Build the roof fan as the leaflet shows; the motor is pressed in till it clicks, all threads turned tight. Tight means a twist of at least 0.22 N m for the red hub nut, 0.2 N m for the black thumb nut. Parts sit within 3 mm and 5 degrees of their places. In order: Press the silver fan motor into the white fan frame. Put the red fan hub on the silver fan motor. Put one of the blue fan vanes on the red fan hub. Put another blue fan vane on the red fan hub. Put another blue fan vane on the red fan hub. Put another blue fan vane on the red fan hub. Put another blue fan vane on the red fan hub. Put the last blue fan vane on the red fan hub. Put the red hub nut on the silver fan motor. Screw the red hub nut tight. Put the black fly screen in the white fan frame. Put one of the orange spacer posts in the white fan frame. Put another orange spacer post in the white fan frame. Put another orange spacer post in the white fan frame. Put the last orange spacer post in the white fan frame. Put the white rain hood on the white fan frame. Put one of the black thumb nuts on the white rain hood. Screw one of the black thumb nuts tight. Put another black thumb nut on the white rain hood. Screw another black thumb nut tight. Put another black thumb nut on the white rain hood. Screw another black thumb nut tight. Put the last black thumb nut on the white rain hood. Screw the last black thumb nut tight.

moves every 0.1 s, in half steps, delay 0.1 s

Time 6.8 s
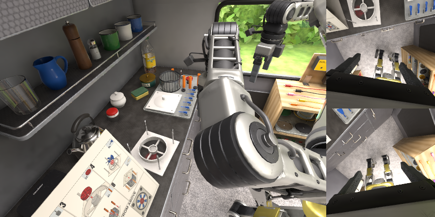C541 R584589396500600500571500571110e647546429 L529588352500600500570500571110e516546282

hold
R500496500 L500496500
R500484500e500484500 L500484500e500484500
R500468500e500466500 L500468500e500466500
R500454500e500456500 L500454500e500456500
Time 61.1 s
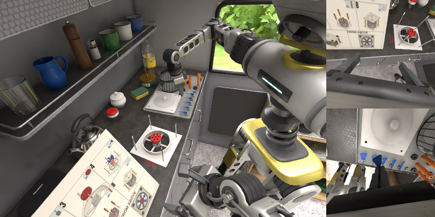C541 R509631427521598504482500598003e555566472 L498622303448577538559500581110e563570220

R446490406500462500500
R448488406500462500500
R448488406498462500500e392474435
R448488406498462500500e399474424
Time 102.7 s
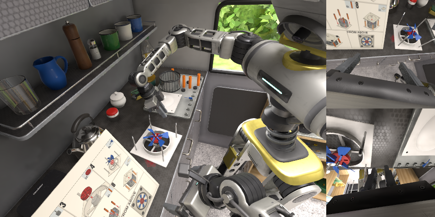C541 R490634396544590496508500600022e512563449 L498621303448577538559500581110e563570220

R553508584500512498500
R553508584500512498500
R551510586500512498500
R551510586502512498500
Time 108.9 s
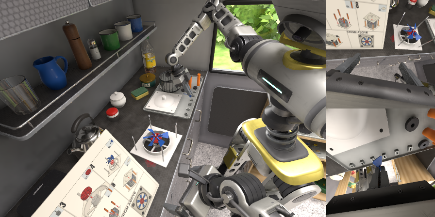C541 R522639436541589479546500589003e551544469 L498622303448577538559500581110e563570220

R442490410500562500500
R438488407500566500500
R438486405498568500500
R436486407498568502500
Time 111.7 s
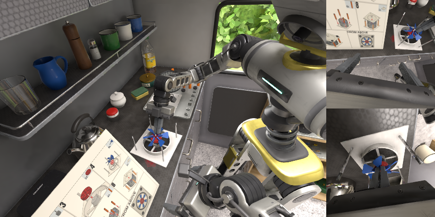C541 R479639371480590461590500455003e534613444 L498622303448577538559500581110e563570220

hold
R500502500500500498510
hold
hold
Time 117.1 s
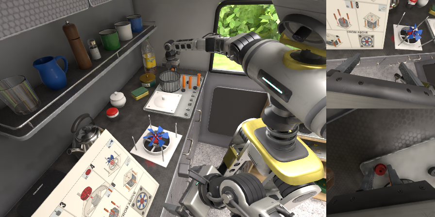C541 R499653512500600500589500455038e556584469 L498622303448577538559500581110e563570220

hold
hold
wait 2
R500478500 L497508514502500502460
R500452500 L497518530502502504460
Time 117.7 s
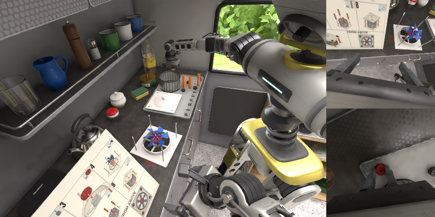C541 R499652512500600500589500455025e556584469 L498622303448576538559500581110e563570220

R500426500 L494530547504502506460
R500410500 L491540561504502506460
R500404500 L490546571507504507462
R500410498500496500500 L490548577507504509500
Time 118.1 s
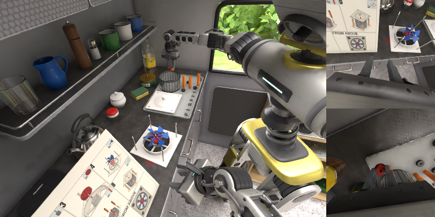C541 R499635512500600500589500455025e559580471 L496629315446573541561500580030e555577225

R499444486500482500500 L491550581507504509500e456564552
R496482472500468498500 L491550579507504509500e462562555
R495504462500454498500 L488544569507504507500e472554552
R492508452498440500500 L485534559504502506500
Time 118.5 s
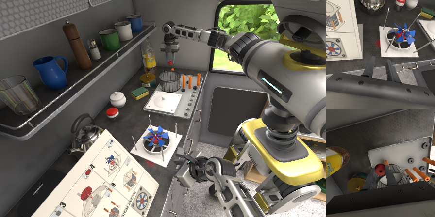C541 R498626508500600501596500471025e560579471 L494640332442567547563500578030e545591236

R491506443498430500500 L482524546504502504500
R489504437500424500500e516502501 L477518534
R489502435500422500500e514500501 L470514529
R489502435498420500500 L470512527
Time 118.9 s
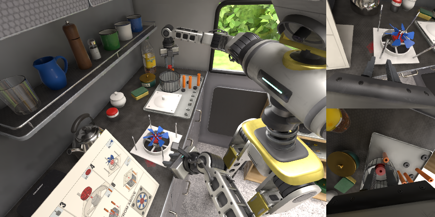C541 R497627495500600501597500525025e564581471 L489645341441564549564500577030e541598245

R491502437498420500500 L472510524
R491500437500420500500 L476508520500500500470
R489500435500420500500 L487504511
R489502435500420498500e496488502 L496500504
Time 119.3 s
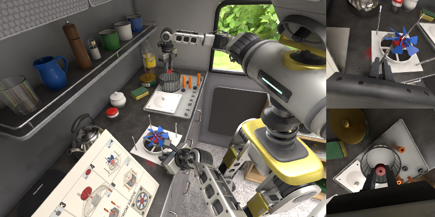C541 R495627481500600501565500576025e566582471 L483647346441564549564500577005e537600251

R489500435500420500500e494488502
R489500435498420500500e492488503
R489502437498422500500e488488503 L500500500
R489500437500422500500e484484503
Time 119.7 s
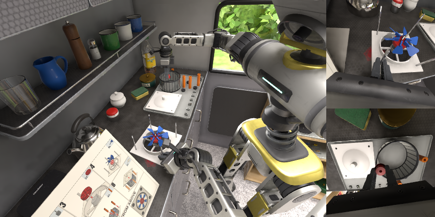C541 R492627466500600500510500599025e564580471 L483647346441564549564500577005e536600251

R489500435500420500500e480480504
R489502435500420500500
R491502437500420500500
R489500437498420500500
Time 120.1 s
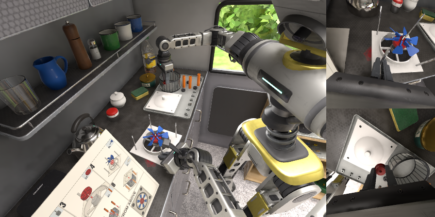C541 R490628452500600501452499588025e560576472 L483647346441564549564500577005e536600251

R489502435498420500500
R489502435500420500500
R489502437500420500500
R489502437500422500500
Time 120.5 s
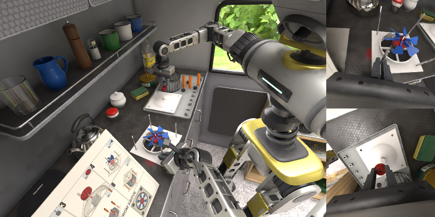C541 R488628438500600500410500544025e553569472 L483647346441564549564500577005e536600251

R489502435498422500500
R491502435498420500500
R491502437500420500500
R489502437500420500500
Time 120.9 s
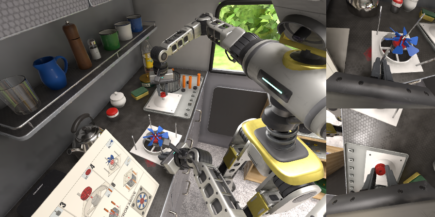C541 R486628424500600500401500485025e542559469 L483647346441564549564500577005e536600251

R489502435500420500500
R489502435498420500500
R489500435498420500500e444458456
R489500437498422500500e446458452
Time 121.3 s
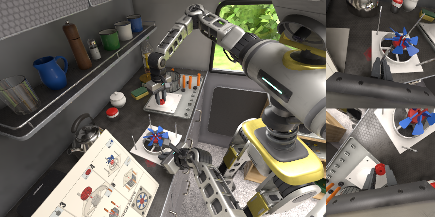C541 R484629410500600500427500431025e529548461 L483647346441564549564500577005e536600251

R489502437500422500500e447456446
R489502437500420500500e449470444
R489502437500420500500
R489502435498420500500
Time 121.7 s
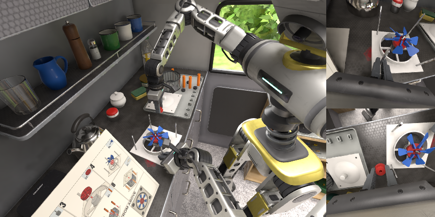C541 R481629395500600501479501402025e517539449 L483647346441564549564500577005e536600251

R489502435498420500500
R489502437500420500500
R489502437500420500500
R491502437498422500500
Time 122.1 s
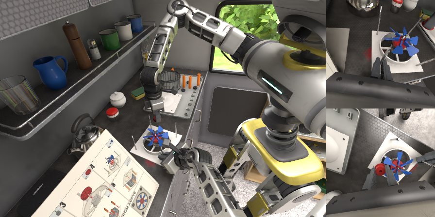C541 R479630381500600501539501408025e508538438 L483647346441564549564500577005e536600251

R491500443498430500500
R492500452500440500500
R496500472500464500500
hold
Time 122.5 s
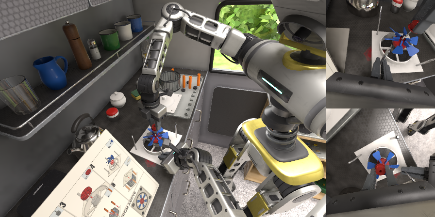C541 R478630370500600501578500437025e502539428 L483647346441564549564500577005e536600251

hold
hold
hold
hold
R497500492500490500500
